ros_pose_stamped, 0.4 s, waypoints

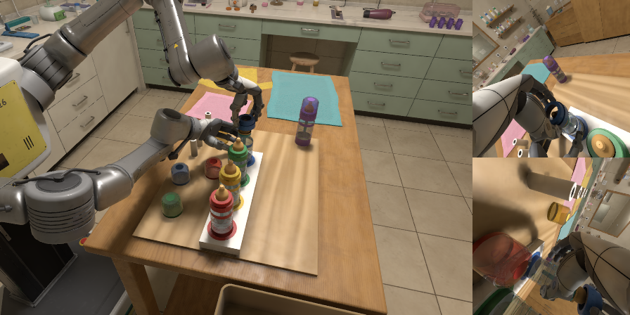R 641 328 943, 91 10 -39, -19 96 -20, 61, tips 12 13 134, 25 90 135, 6 90 135, -11 91 132. L 662 330 1045, 0 0 -100, -46 -89 0, 47, tips 13 -16 134, 26 -80 135, 7 -79 136, -11 -47 60. Base. Camera 858 -357 1499, -24 73 -64, 94 33 2
right_pose: {position: {x: 0.6413, y: 0.3275, z: 0.9432}, orientation: {x: -0.136, y: 0.823, z: -0.027, w: 0.551}}
right_gripper: {position: 0.0611}
right_thumb: {thumb_x: 0.0124, thumb_y: 0.0125, thumb_z: 0.1337}
right_index: {index_x: 0.0247, index_y: 0.0898, index_z: 0.1351}
right_middle: {middle_x: 0.0065, middle_y: 0.0899, middle_z: 0.1352}
right_ring: {ring_x: -0.0109, ring_y: 0.0906, ring_z: 0.1317}
left_pose: {position: {x: 0.6616, y: 0.3302, z: 1.0449}, orientation: {x: 0.972, y: -0.235, z: -0.001, w: 0.001}}
left_gripper: {position: 0.0470}
left_thumb: {thumb_x: 0.0130, thumb_y: -0.0164, thumb_z: 0.1341}
left_index: {index_x: 0.0261, index_y: -0.0799, index_z: 0.1354}
left_middle: {middle_x: 0.0067, middle_y: -0.0793, middle_z: 0.1356}
left_ring: {ring_x: -0.0107, ring_y: -0.0470, ring_z: 0.0602}
base: {forward: 0.0000, left: 0.0000, turn_left: 0.000}

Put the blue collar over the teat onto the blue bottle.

right_pose: {position: {x: 0.6544, y: 0.3294, z: 0.9380}, orientation: {x: -0.137, y: 0.822, z: -0.028, w: 0.552}}
right_gripper: {position: 0.0612}
right_thumb: {thumb_x: 0.0126, thumb_y: 0.0122, thumb_z: 0.1338}
right_index: {index_x: 0.0247, index_y: 0.0900, index_z: 0.1351}
right_middle: {middle_x: 0.0065, middle_y: 0.0895, middle_z: 0.1352}
right_ring: {ring_x: -0.0109, ring_y: 0.0905, ring_z: 0.1317}
left_pose: {position: {x: 0.6610, y: 0.3314, z: 1.0451}, orientation: {x: 0.972, y: -0.235, z: -0.001, w: 0.001}}
left_gripper: {position: 0.0324}
left_thumb: {thumb_x: 0.0150, thumb_y: -0.0415, thumb_z: 0.1290}
left_index: {index_x: 0.0247, index_y: -0.0684, index_z: 0.1334}
left_middle: {middle_x: 0.0058, middle_y: -0.0657, middle_z: 0.1317}
left_ring: {ring_x: -0.0107, ring_y: -0.0471, ring_z: 0.0602}
